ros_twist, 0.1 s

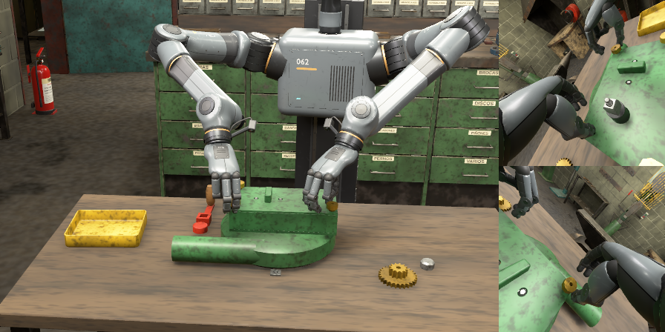R 667 -162 138, 6 2 -100, 93 36 6, 37, tips 14 18 124, 26 71 124, 6 71 124, -13 40 66. L 624 43 140, 6 -3 -100, -84 53 -7, 39, tips 18 -16 125, 26 -71 125, 6 -71 124, -13 -40 66. Base. Camera 1935 143 763, -91 -19 -38, -20 98 0

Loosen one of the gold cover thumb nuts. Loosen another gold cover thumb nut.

right_twist: {linear: {x: 0.044, y: 0.041, z: -0.002}, angular: {x: 0.00, y: 0.00, z: 0.00}}
right_gripper: {position: 0.032}
right_thumb: {thumb_x: 0.005, thumb_y: 0.014, thumb_z: -0.005}
right_index: {index_x: 0.000, index_y: 0.000, index_z: 0.000}
right_middle: {middle_x: 0.000, middle_y: 0.000, middle_z: 0.000}
right_ring: {ring_x: 0.000, ring_y: 0.000, ring_z: 0.000}
left_twist: {linear: {x: 0.061, y: -0.011, z: 0.001}, angular: {x: 0.00, y: 0.00, z: 0.00}}
left_gripper: {position: 0.032}
left_thumb: {thumb_x: -0.008, thumb_y: -0.017, thumb_z: 0.000}
left_index: {index_x: 0.000, index_y: 0.000, index_z: 0.000}
left_middle: {middle_x: 0.000, middle_y: 0.000, middle_z: 0.000}
left_ring: {ring_x: 0.000, ring_y: 0.000, ring_z: 0.000}
cmd_vel: {linear: {x: 0.000, y: 0.000}, angular: {z: -0.01}}
